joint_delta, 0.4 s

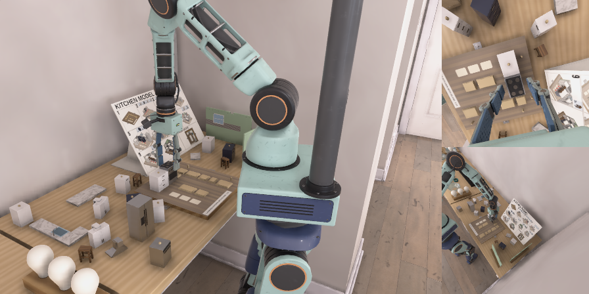R joints 8 44 -33 115 44 34 39, 389 -255 91, 1 0 -100, 93 -36 1, 60. Torso joints 453. Base. Camera 42 830 662, 13 -90 -41, -99 -15 1

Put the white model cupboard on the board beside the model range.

R437451440481435573573500 B500500500
